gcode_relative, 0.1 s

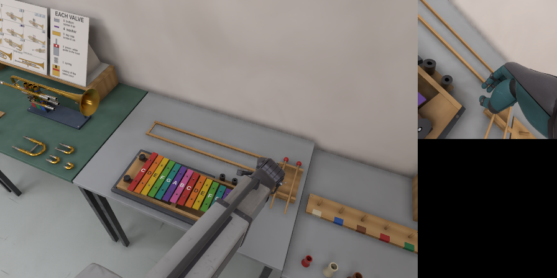R 695 144 72, -2 1 -100, 87 49 -1, 16, tips 15 32 122, 24 63 122, 6 63 123, -8 32 78, -18 32 70. Base. Camera 130 -120 1000, 48 44 -76, 68 -73 1

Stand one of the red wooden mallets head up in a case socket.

G91 G1 X12.2 Y-9.8 Z-2.3 A0.1 B-0.1 C-9.4 S15.8
